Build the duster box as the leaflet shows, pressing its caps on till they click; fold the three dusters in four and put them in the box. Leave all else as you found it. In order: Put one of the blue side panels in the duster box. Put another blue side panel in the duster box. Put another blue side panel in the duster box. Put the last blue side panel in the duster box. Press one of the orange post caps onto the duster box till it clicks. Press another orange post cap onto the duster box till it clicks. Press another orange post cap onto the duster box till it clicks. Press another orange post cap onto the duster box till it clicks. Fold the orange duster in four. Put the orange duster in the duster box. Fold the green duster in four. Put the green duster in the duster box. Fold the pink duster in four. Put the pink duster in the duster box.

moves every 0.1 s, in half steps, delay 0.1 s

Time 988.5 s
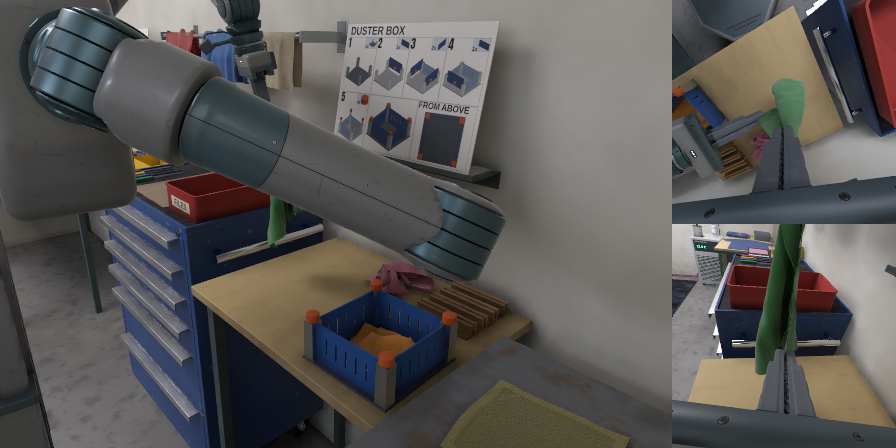C522 R479596514456544578587500549002e533558380 L464557521519598508462500592002e395450566

hold
hold
hold
R498498497499500498500 L494502499500504500500
R497496492496498498500 L494504499500508500500
R498494487491498494500 L490510500500514500500e497510509
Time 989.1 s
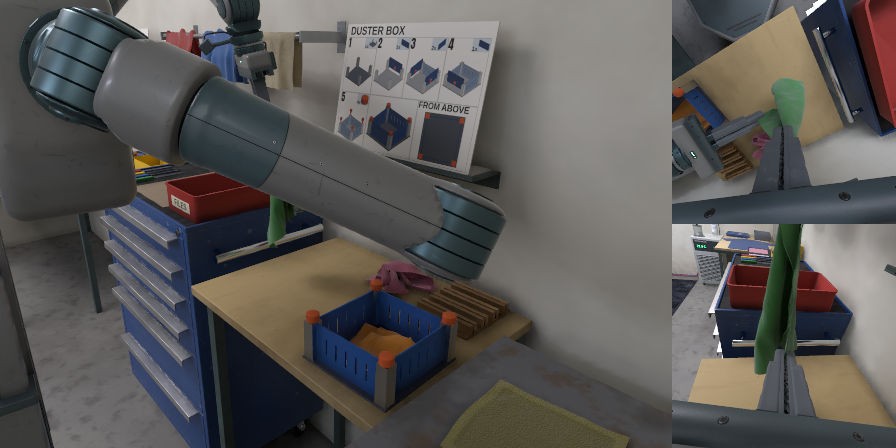C522 R479596513456545578587500549002e533558380 L464557521519598508463500593002e395451566

R499492481487496492500 L486514500498522501500e495516513
R502492474482496488500 L481520501499530503500
R501490470478494486500 L478524500499534503500
R503490469475494485500 L478526500499538503500
R503488466475494485500 L477528499499540503500
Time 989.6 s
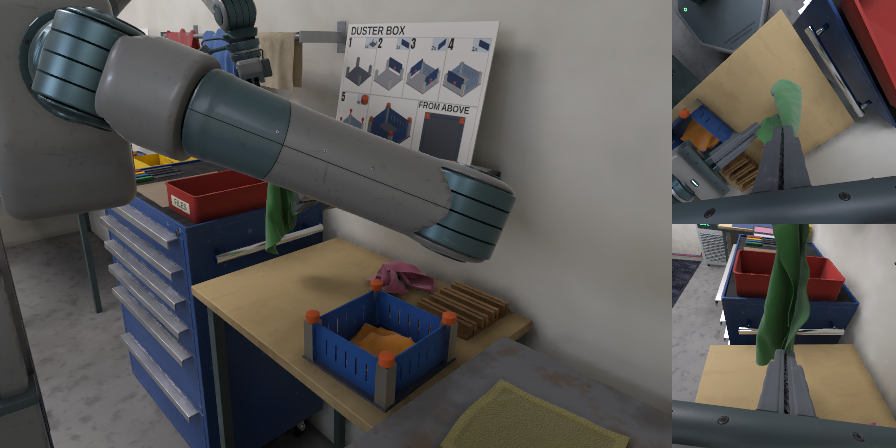C522 R480595509457556571586499552002e536552381 L461561521519598504481500598002e393454569

R503488466475494485500 L477528499499540503500e489548534
R502486464474494484500 L476528500499540503500e488560540
R501486463473492482500 L474530501501538504500e490560538
R498486462472492480500 L474532501501538504500e493548529
R497486461469492480500 L473532499501540504500e496536519
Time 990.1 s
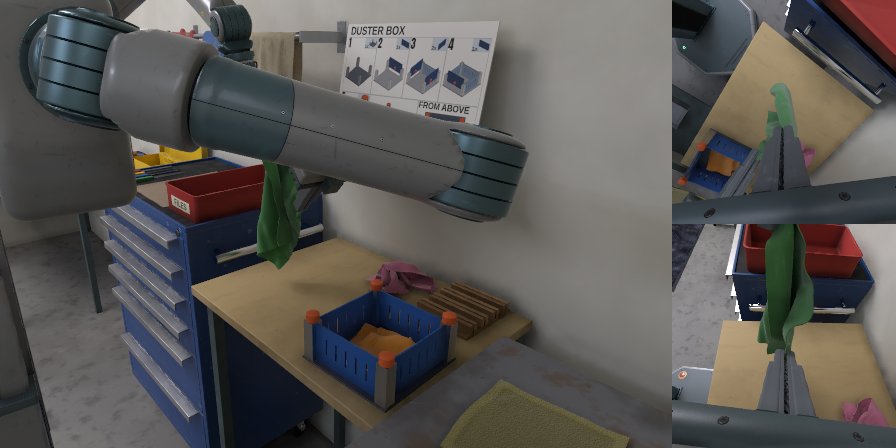C522 R481592502462572558583500555002e539541385 L456567522517599498509500600002e391463576

R499484460468492478500 L470532499502540506500
R499482457467492477500 L470532499502538506500
R499482457467492477500e507430556 L471534500502538506500
R498484458469492475500e503432558 L473532499503538505500
R496484459469492475500e500432563 L473532499505538507500e509540516
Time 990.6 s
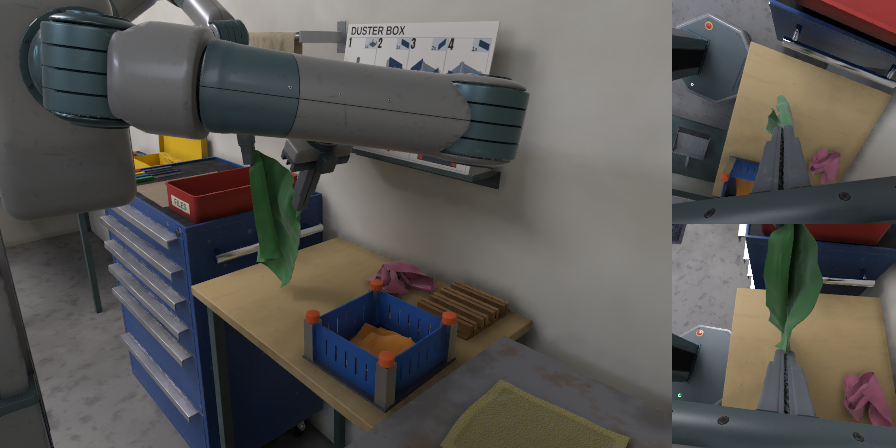C522 R481589494472588538580500560002e542528394 L451574522512599495537500593002e390470580

R495486460469492475500 L473530496505538507500e510544515
R493486461469492475500 L474530494506538508500e516542513
R491486465469492475500 L477528494506536508500e522530507
R491488465469492475500 L475528493507534510500e530518499
R490488468473494478500 L478526493506532508500e532510493
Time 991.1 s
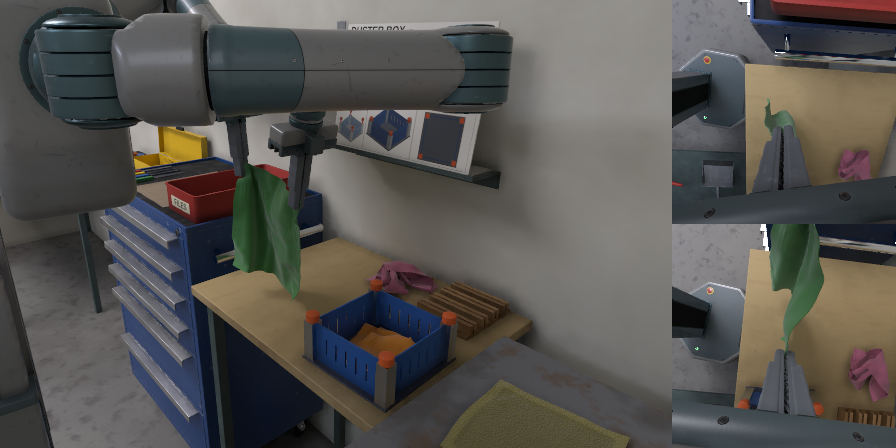C522 R480587486487598516576500564002e541515408 L446581521505600497561499580002e392477582

R492490471476494480500 L483522492506528508500e530508494
R494492477481496484500 L488516493506522505500
R496494483488496489500 L491510494505516504500
R498496489493498493500
hold
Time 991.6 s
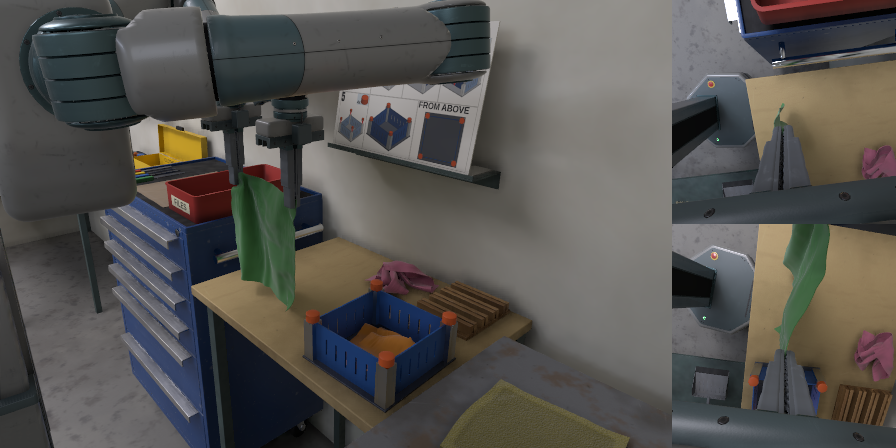C522 R478585482499600501574500567002e537507420 L443585521500600500573500568002e398478581

hold
R498498497
hold
hold
hold
